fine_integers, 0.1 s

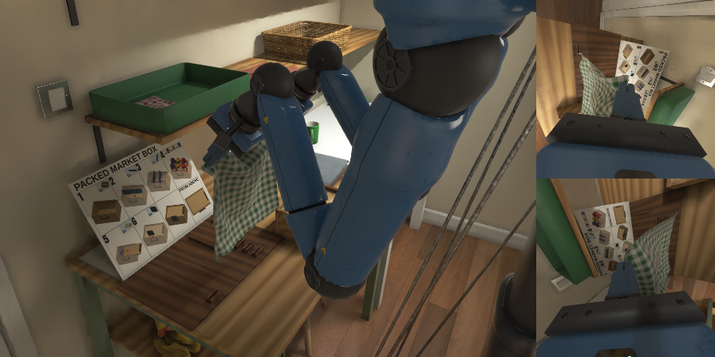R 503 -168 434, 63 0 -78, -78 0 -63, 2. L 503 45 433, 63 0 -78, 78 0 63, 2. Base. Camera 3 654 815, 45 -75 -48, -86 -52 0
50283,-16755,43398,-18291,18289,-6459,173,50271,4550,43347,18290,18262,6464,174,0,0,0

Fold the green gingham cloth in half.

50287,-16782,43395,-18282,18285,-6467,0,50272,4545,43353,18294,18252,6473,76,-3,14,1
